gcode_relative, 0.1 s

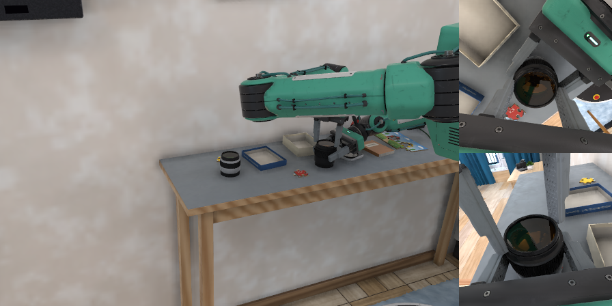R 491 11 43, 26 91 -31, 96 -27 1, 69. L 490 7 86, -1 0 -100, -98 -21 1, 59. Base. Camera -225 1115 619, 66 -63 -41, -69 -73 1

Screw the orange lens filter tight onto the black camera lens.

T1 G91 G1 X0.0 Y0.0 Z0.0 A0.0 B0.0 C0.0 S63.2
T2 G91 G1 X0.0 Y0.0 Z0.0 A-0.2 B0.0 C-11.9 S55.4
